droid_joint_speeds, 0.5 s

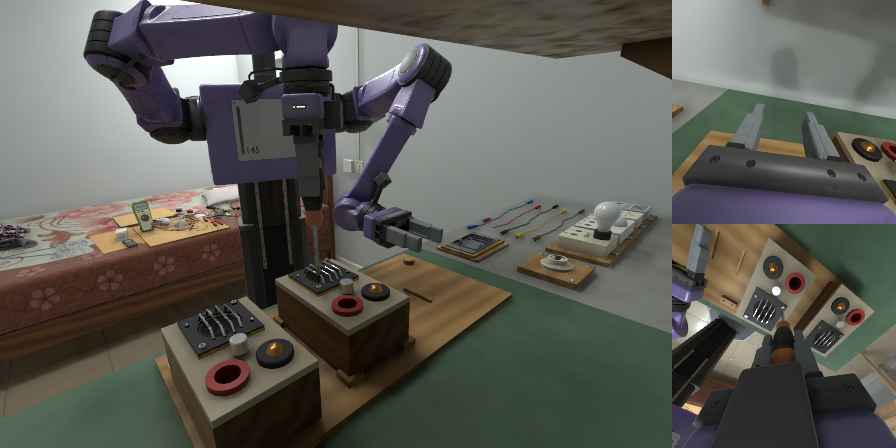R joints 115 10 71 67 -28 -106 23, 562 -21 1082, 0 0 -100, 89 -45 0, 30. L joints 111 13 27 122 -113 -132 23, 524 203 948, 94 35 -6, 35 -94 0, 54. Torso joints 760. Camera 1036 -143 1184, -90 30 -32, 32 95 -4

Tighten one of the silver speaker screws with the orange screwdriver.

[-0.28, 0.04, 0.44, 0.00, -0.23, -0.33, -1.73, 1.00, 0.00, 0.00, 0.00, 0.00, 0.00, 0.00, 0.00, 0.43, -0.001]
